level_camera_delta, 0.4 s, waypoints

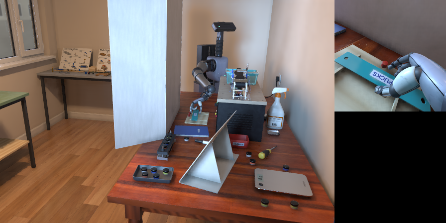R 210 641 1921, -8 86 -50, -99 0 16, 31, tips 13 9 105, 13 69 105, 5 37 62, -9 34 55. Base. Camera 676, 0 32 95, 100 -1 0

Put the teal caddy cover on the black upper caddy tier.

R498514496500500500501t500499500i500500500m500500500r500500499 B501500500
